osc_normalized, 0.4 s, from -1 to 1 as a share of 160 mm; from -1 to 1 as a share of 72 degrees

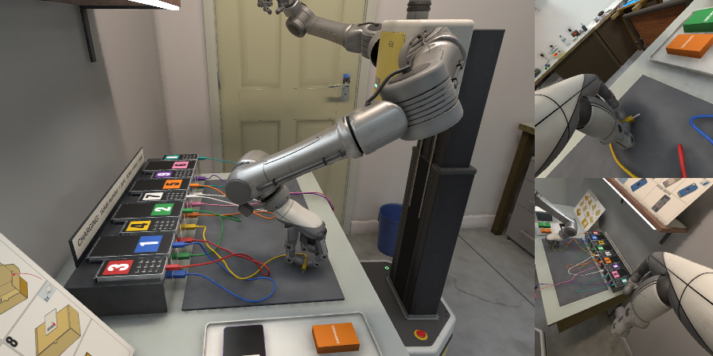R 478 -168 519, -13 12 -98, 72 69 -1, 12, tips 16 31 122, 18 71 124, 7 47 80, -11 44 71. L 427 526 11, -3 5 -100, 97 -25 -4, 0, tips 18 -42 121, 19 -61 123, 7 -47 71, -10 -44 63. Base. Camera 516 1117 487, -1 -91 -41, -100 1 0

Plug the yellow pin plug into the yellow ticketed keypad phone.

[0.000, 0.000, 0.000, 0.000, 0.000, 0.000, 0.77, 0.000, 0.000, 0.000, 0.000, 0.000, 0.000, 0.000, 0.000, 0.000, 0.000, 0.000, 0.000, 0.000, 0.002, 0.118, 0.000, 0.000, 0.000, 1.00, 0.000, 0.000, 0.000, 0.000, 0.000, 0.000, 0.000, -0.009, -0.011, -0.004, -0.010, -0.010, 0.000, 0.000, 0.000]
